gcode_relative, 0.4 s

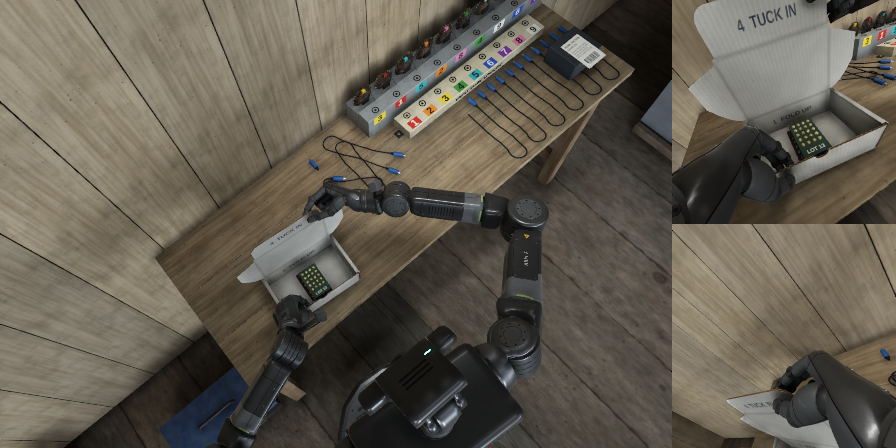R 563 -62 245, -1 98 -21, 100 0 -3, 0, tips 15 37 125, 24 52 125, 6 52 125, -10 40 66, -22 39 60. L 420 72 54, 1 -37 -93, -100 0 -1, 3, tips 15 -37 124, 24 -55 125, 6 -54 125, -10 -40 66, -21 -39 59. Base. Camera 14 99 1484, 36 -15 -92, -56 -83 -9

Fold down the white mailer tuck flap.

T1 G91 G1 X-11.2 Y2.6 Z-0.4 A0.0 B-22.9 C0.1 S0.0
T1 M100 (thumb) 4.0 32.0 -18.9
T1 M100 (index) -5.6 -17.4 -9.3
T1 M100 (middle) -2.0 -15.3 -9.1
T1 M100 (ring) 0.1 -0.1 -5.1
T1 M100 (little) 1.0 -0.1 -3.4
T2 G91 G1 X-0.9 Y-0.4 Z-0.9 A0.0 B0.0 C0.0 S0.0
T2 M100 (thumb) 1.1 -12.6 -5.5
T2 M100 (index) -1.7 5.1 -2.5
T2 M100 (middle) -0.7 5.1 -3.5
T2 M100 (ring) 0.0 0.1 -2.8
T2 M100 (little) -0.5 -0.8 -1.9
